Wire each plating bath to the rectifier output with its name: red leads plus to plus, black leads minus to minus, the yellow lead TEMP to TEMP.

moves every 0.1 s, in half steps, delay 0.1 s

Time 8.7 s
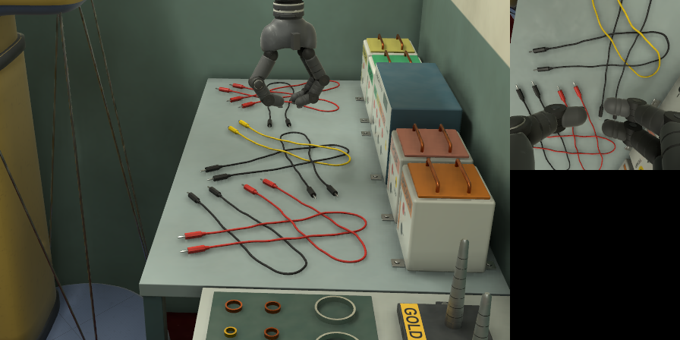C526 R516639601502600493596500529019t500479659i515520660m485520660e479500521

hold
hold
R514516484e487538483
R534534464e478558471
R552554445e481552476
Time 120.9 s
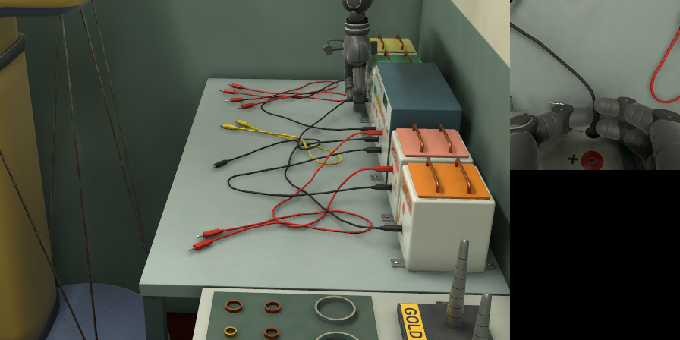C526 R564672697506600500501500600003t500486658i515510659m485513660e520541606

R484472502t500494500i500507501m500506500
R466450503i500502500m500502500e502470485
R435436502500496500500t500501500e501464473
R410432502500490500500t500501500e499462465
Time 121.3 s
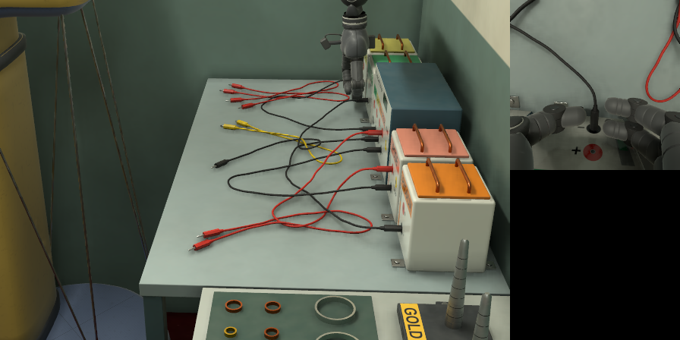C526 R559665697506600500501500600021t500478658i515521660m485521660e521535602

R397450493500466502500e497470464
R399470484499440502500e496468460
R409486484499424502500
R421492483499418502500
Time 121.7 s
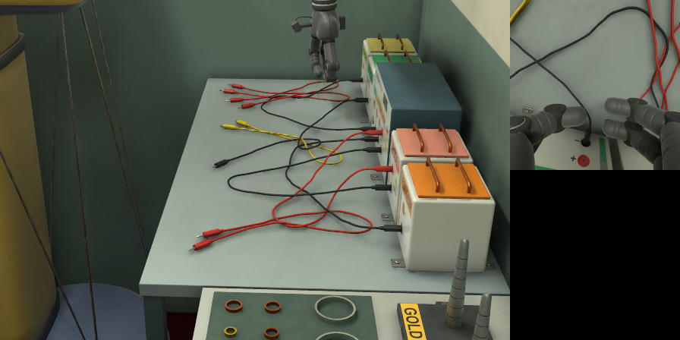C526 R538656695507600502470500595020t500478659i515521660m485521660e520528594

R430492485500416502500
R430496483499414502500e496476476
R429496481499414502500e497472478
R432496482500416502500
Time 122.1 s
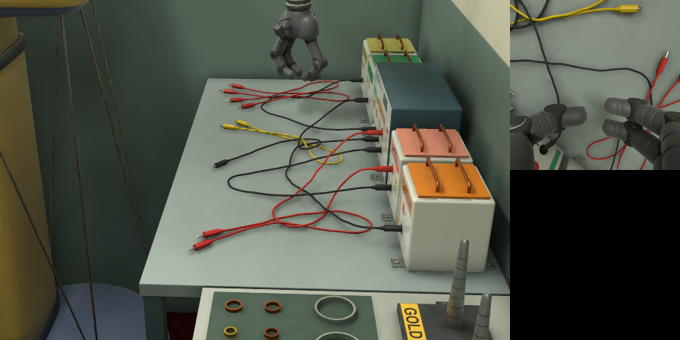C526 R523655691505600505419501559020t500479659i515521660m485521660e519522589

R432498482500416502500
R431498480500416502500e497478488
R431498480500416502500
R432498482500416502500
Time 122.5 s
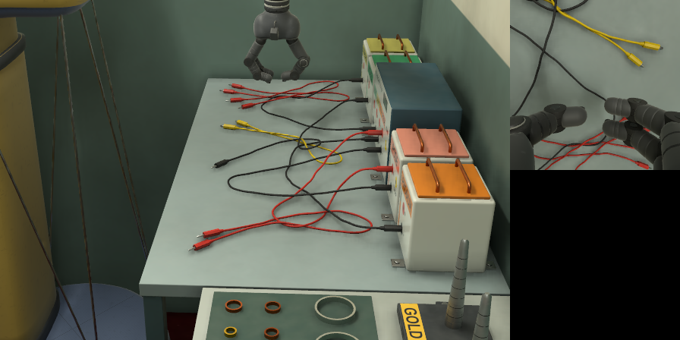C526 R508654686501600507400501500020t500479659i515521660m485521660e518518586

R433498482498416500500
R433502480498416500500e501484504
R431504478500416502500e500484502
R430506477500416502500
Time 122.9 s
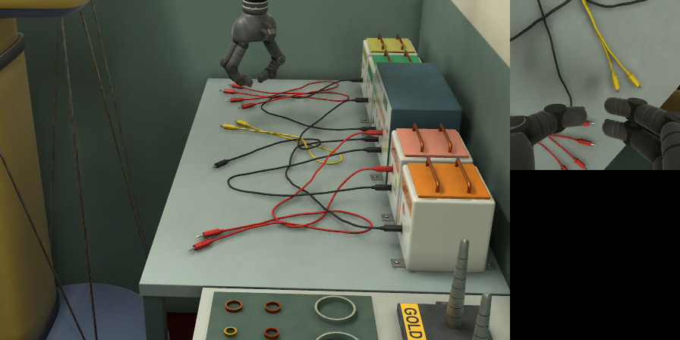C526 R494655682497600505419501441020t500479659i515521660m485521660e518514587

R426516469499422502500
R426530461499432502500
R448542459500454502500
R476546463500478500500e496532474
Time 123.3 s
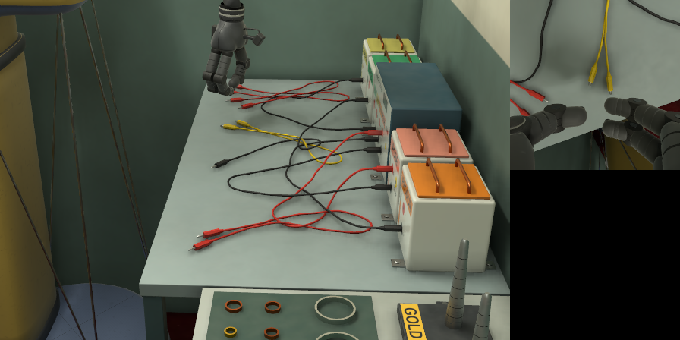C526 R479660674494600503461500408020t500479659i515521660m485521660e518518587

R494530477
R497510495
hold
hold
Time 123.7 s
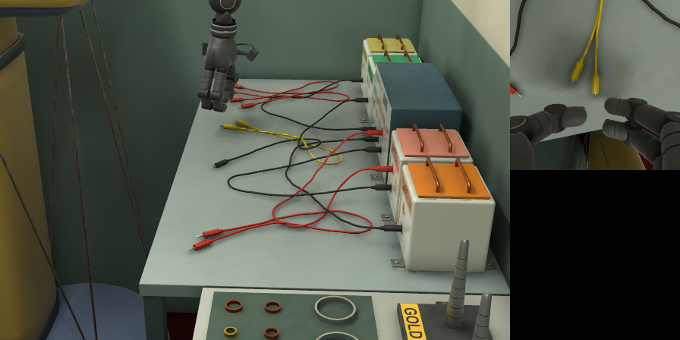C526 R478666670494600503466500406020t500479659i515521660m485521660e518520585

R521514495506498499500e486526444
R542534485514496497500e464564391
R540548479517498496500e455574390
R527550485517498494500
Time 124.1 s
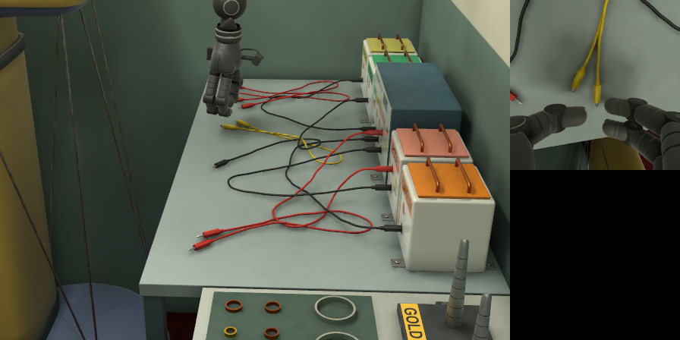C526 R483671668495600508468506406020t500479659i515521660m485520660e513530570

R511544495
R503530503
R500516506
hold
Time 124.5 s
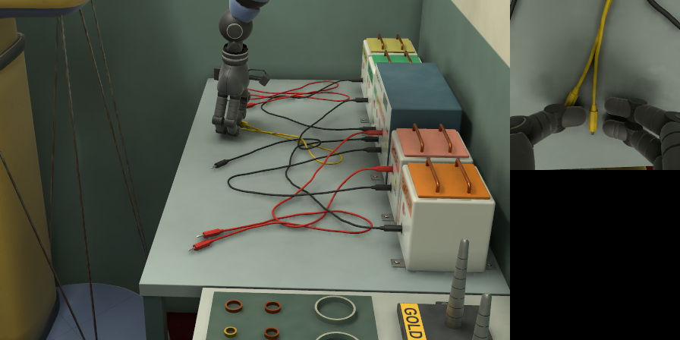C526 R486679667497599514469513406018t500480658i515520660m485520660e510536565

R498504499500500500500t500503501i500496501m500495500
hold
R498504500t500503501i500496501m500495500
Rt500503501i500496501m500495500
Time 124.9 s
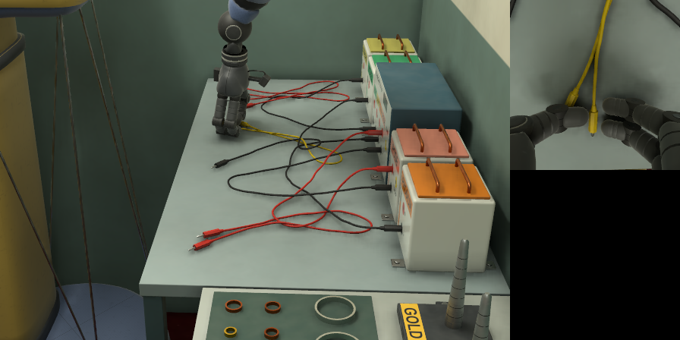C526 R486679666498599515469513406012t500482658i515516659m485517660e510536565

Rt500503501i500496501m500495500
Rt500503501i500496501m500495500
Rt500498501i500496501m500495500
Ri500496501m500500499
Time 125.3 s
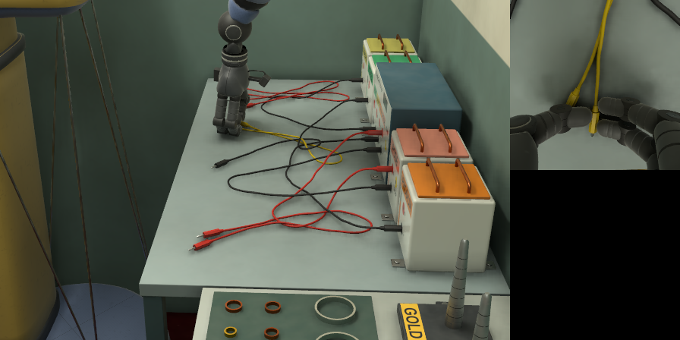C526 R486679667498599515469513406004t500485658i515512660m485512661e510536565

Rt500498500i500496500
Ri500496500
Rt500504499i500499499m500496499
hold
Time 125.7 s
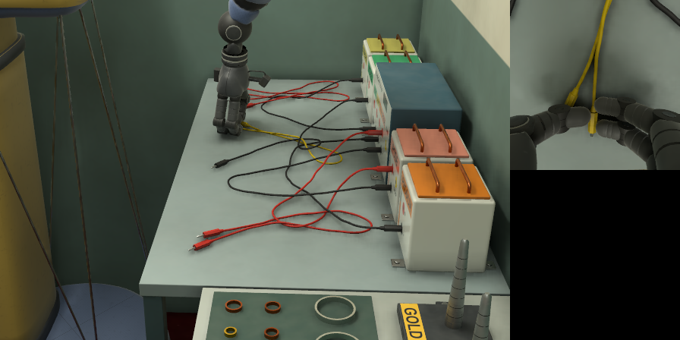C526 R486679667498599515469513406005t500483658i515508659m485512660e510536565

hold
hold
R499496502
R500492502
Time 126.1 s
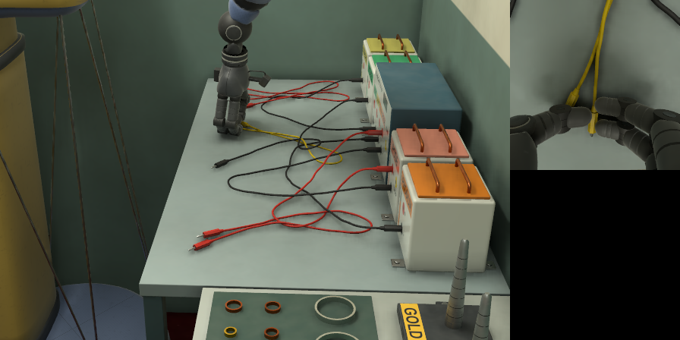C526 R486679667498599515469513406003t500484658i515509659m485511660e510536565

R500492502
R499492502t500504498i500497499m500496498
hold
R499494502t500505498m500495498
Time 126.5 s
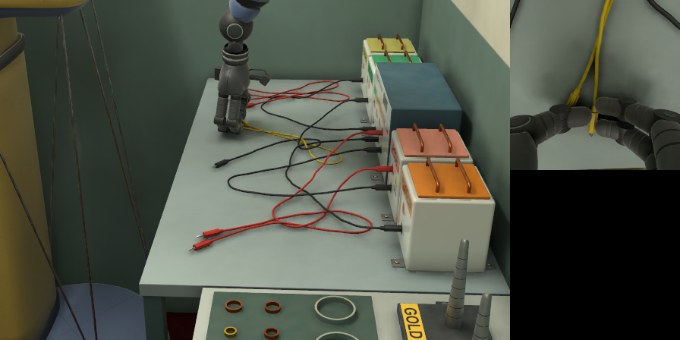C526 R486678667497599514469513406003t500485659i515509659m485511660e510536565

R498494500t500506497i500496498
R498492500
R499488502t500507497i500495498m500493497
R499482502
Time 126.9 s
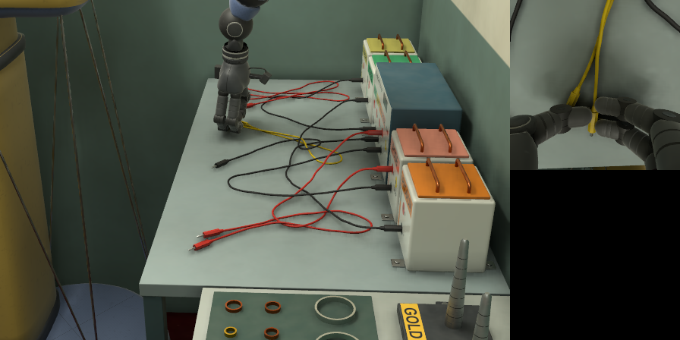C526 R486677667497599514469513406003t500485659i515509660m485511661e510534565

R499460502t500508496i500494497m500492496
R500436498500504500500
R510416475500518500500t500509494i500493496m500491495e484430454
R524410448498534500500
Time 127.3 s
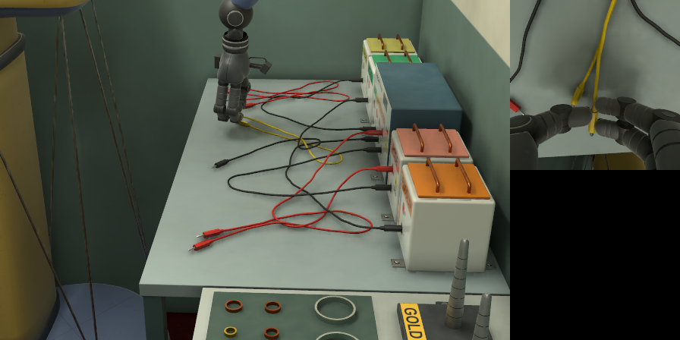C526 R487667666498599515466513407002t500485659i515509660m485511661e509525560

R536430423497552503500t500510494i500492496m500490495
R541460409497568503500
R544480404497578503500t500511494e441480408
R543486409497580503500t500511493i500491495m500489494
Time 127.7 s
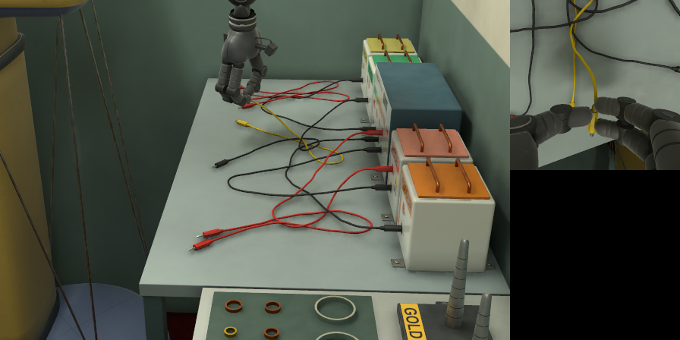C526 R495654648502599513431511429002t500485659i515508660m485511661e498516541

R543490411497580503500t500512493
R541492411497580503500i500490494m500488493
R541492411497582503500t500513492e443494436
R543494409497582503500e444494440
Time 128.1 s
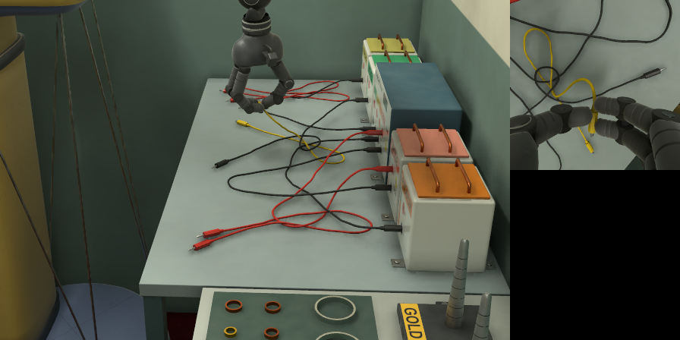C526 R505652628506599509402508481002t500485659i515508660m485511661e485514525

R541496409499580502500e444500444
R543494411500580502500t500514491i500489493m500487492e445500448
R541502411500582502500e449506455
R543498411500582502500e450508457
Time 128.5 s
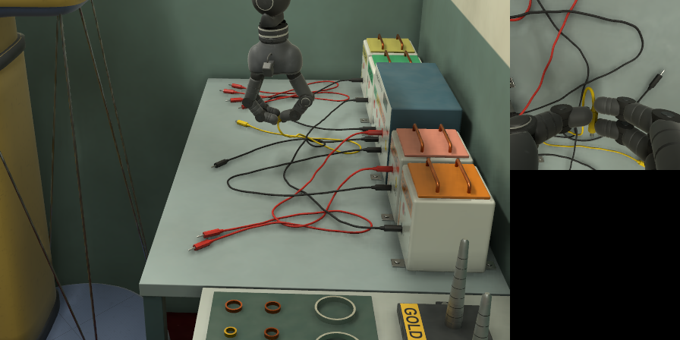C526 R513652610508600506406505533002t500485659i515508660m485511661e476514516

R543498411500580502500t500516490i500488493m500486492e453508462
R545498410500580502500e456506466
R545500410500580502500i500487492m500485491e459510469
R551498409502578500500t500517489m500484491e462508473
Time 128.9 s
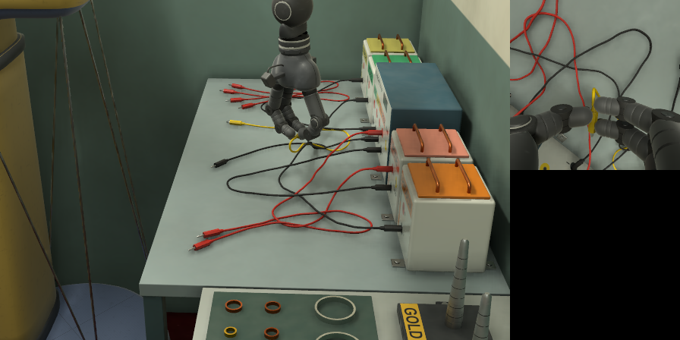C526 R524653588508600502448502585002t500485659i515508661m485511661e464515507

R554504404502572500500e467510477
R564506401500560500500t500518488i500486491e482512488
R578512410500540498500m500483490e502510501
R587520426500522498500
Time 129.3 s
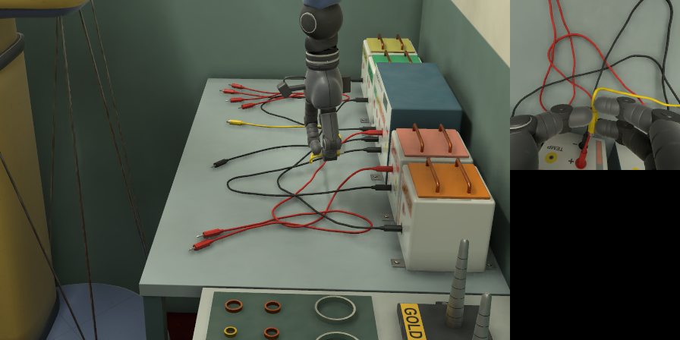C526 R538654567507600501495500600002t500486659i515508661m485511661e460517504

R576526456t500519487i500485490m500482489
R558524485498502499500
R532512502
Rt500520486i500484490m500481489
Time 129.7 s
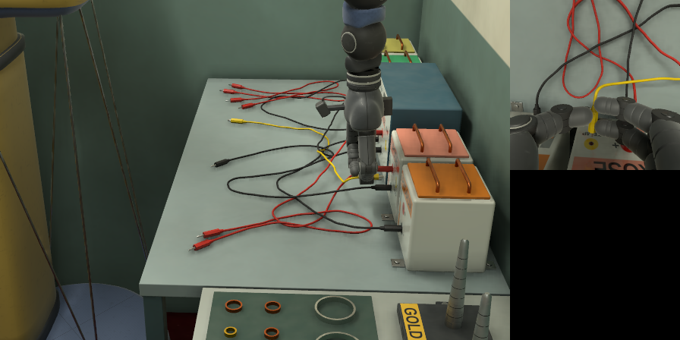C526 R553660558507600500502500600002t500486659i515508661m485511661e467520508

Rt500519487m500482489
Rt500517489i500486492m500484491
hold
R499498502
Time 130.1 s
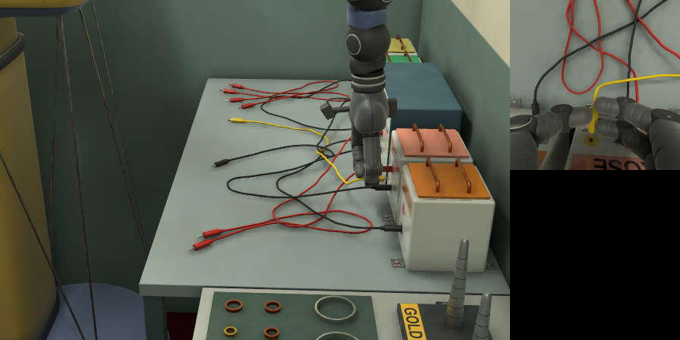C526 R553660558508600500501500600002t500486659i515508661m485511661e466519508

hold
R499498504
hold
R499496502
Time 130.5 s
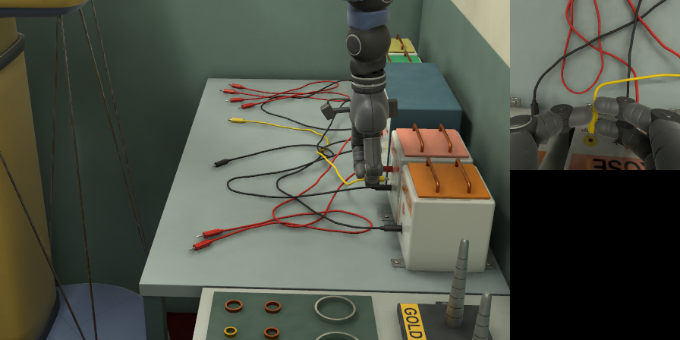C526 R553660559508600500501500600002t500485659i515508661m485511661e467520508

hold
hold
R500498502500502500500
R504498501500504500500
R508500500500504498500
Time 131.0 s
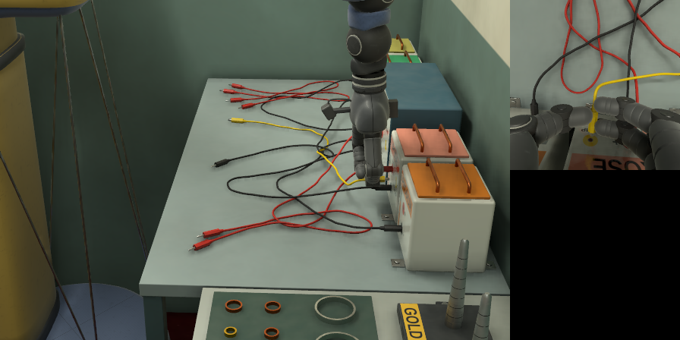C526 R554660558508600500503500600002t500485659i515508661m485511661e467520509

R508500500
R508502500
R509502502500500500500
R509502502
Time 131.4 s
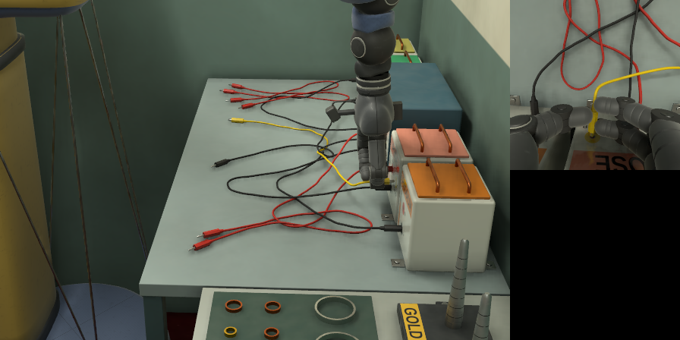C526 R556661558509600500504500600002t500485659i515508661m485511661e468520509

R509498502
R509494502t500518488i500486491m500483490
R509492502t500520487i500484490m500482489
R513492501t500522485i500483488m500480488
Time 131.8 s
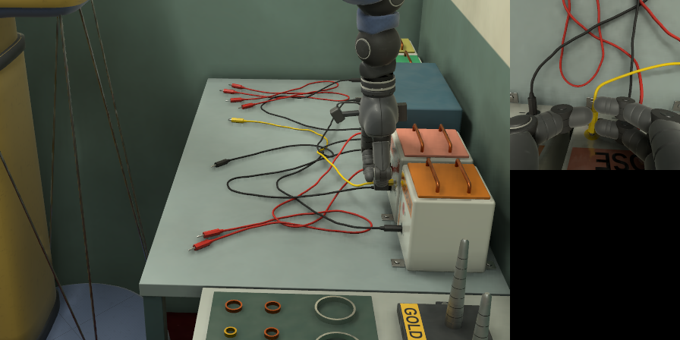C526 R558661558508600500504500600001t500486659i515508661m485511661e470521511

R515490500t500524483i500481487m500478486
R515488502
R515488502
R515486502i500480487
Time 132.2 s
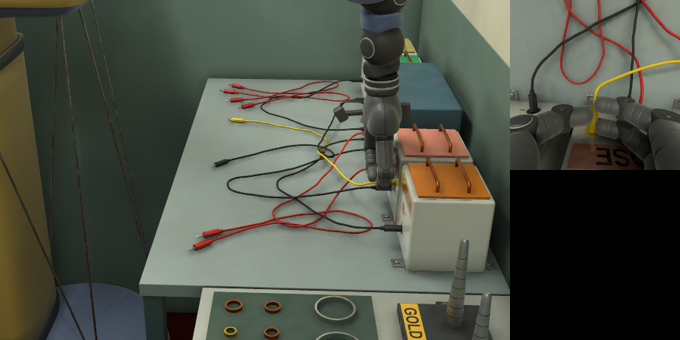C526 R559661558507600500504500600001t500486660i515508661m485511662e471521512

hold
R515488502
hold
Rm500477485
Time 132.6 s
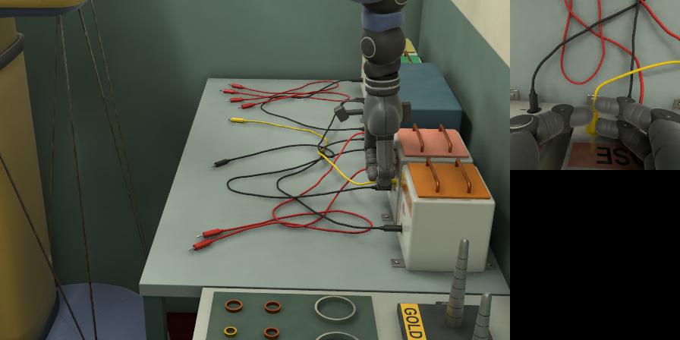C526 R559661558507600500504500600001t500486660i515508661m485511662e471521512

R509488504t500519486i500485490m500482488
R503488503t500506494i500498495m500495494e500494498
Rt500494499i500510498m500507497
Rt500492500i500512499m500509498
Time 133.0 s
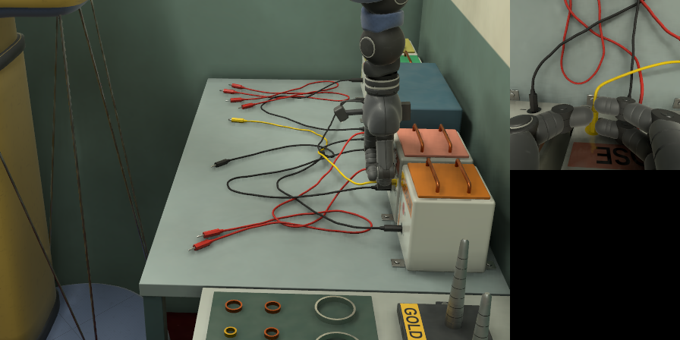C526 R559661558508600500504500600004t500485659i515510660m485512661e471520512

R499490504t500491500i500513500m500510499
R497490505t500495500i500507501m500510501
R486474503t500499499i500502500m500507500
R470454504i500499500
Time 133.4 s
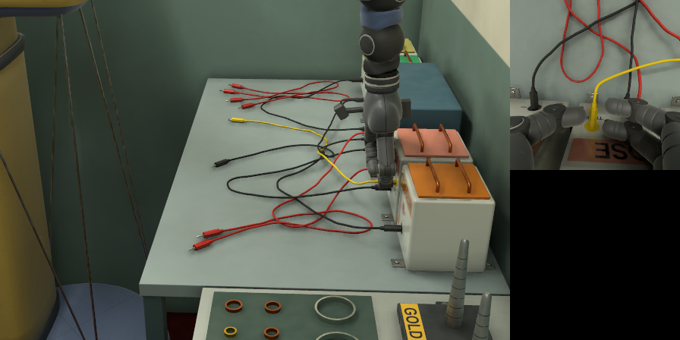C526 R559658558509600500504500600022t500478659i515521660m485522660e469519510

R436448508500496500500m500499500
R401456515500490500500m500497500
R391472526500468502500e441486461
R402488537500440502500e456486472
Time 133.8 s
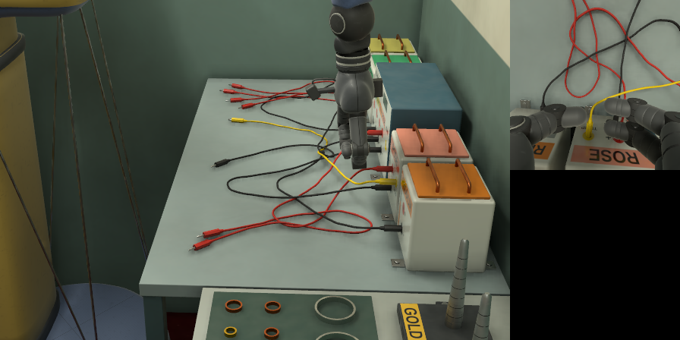C526 R541650561509600500493500600020t500478658i515520660m485521660e457515502

R424498540500422502500e471494483
R441500536500414502500e478494487
R446504532501412504500e481512488
R450498531500412502500e481518488
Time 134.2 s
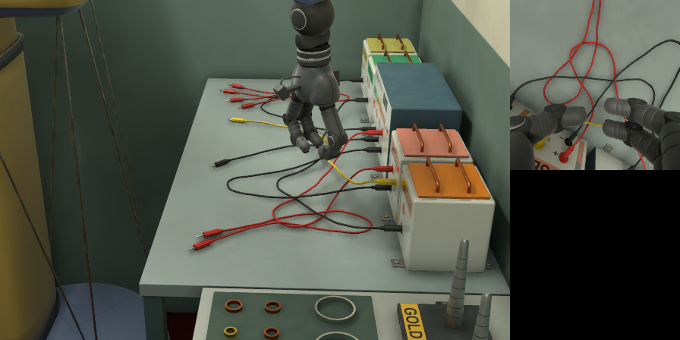C526 R527650569507600505436501577020t500478658i515520660m485521659e451514498

R448500530500412502500
R450500529500414502500
R453500533500414502500
R453500533500412500500e505494503
